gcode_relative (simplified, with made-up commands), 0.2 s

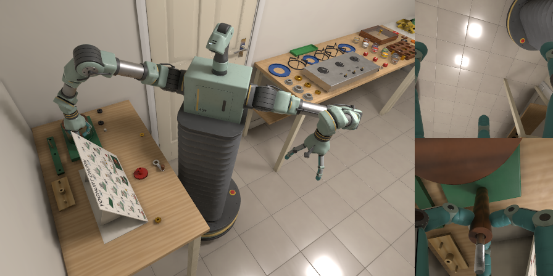R 275 -609 121, 0 0 -100, -3 100 0, 18, tips 0 -21 132, 13 8 132, -13 7 132. L 241 441 286, 1 0 -100, 0 -100 0, 142, tips 0 82 147, 71 -41 147, -71 -41 147. Base. Camera 994 133 1113, -67 -11 -73, -23 97 7

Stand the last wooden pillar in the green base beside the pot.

T1 G91 G1 X0.0 Y0.0 Z0.0 A0.0 B0.0 C0.0 S3.2
T1 M100 (thumb) 0.0 -7.6 3.6
T1 M100 (index) 10.9 6.6 10.0
T1 M100 (middle) -10.3 6.3 9.0
